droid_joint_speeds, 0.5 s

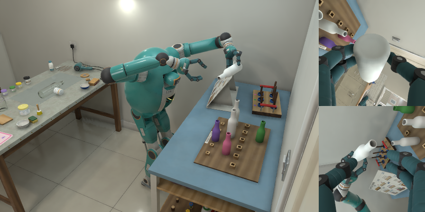R joints 100 106 -59 120 -60 36 -4, 479 -212 427, 67 64 -37, -22 -31 -93, 47, tips 0 -33 145, 12 32 146, -12 31 147. L joints 104 60 -54 100 -98 54 38, 584 19 403, 63 -62 -48, 48 -18 86, 44, tips 0 30 145, 12 -31 146, -12 -31 147. Torso joints 467. Base. Camera 1109 -1456 1037, -51 69 -51, 81 59 -1

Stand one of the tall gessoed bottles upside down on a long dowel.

[0.03, -0.20, 0.04, 0.06, -0.62, 0.38, -0.54, 0.62, 0.000, 0.000, 0.000, 0.000, 0.000, 0.000, 0.000, 0.000, 0.000, 0.30, -0.18, -0.23, -0.67, 0.12, 0.54, -0.70, 0.77, 0.000, 0.000, 0.000, 0.000, 0.000, 0.000, 0.000, 0.000, 0.000, 0.001, 0.000, 0.000, 0.000]
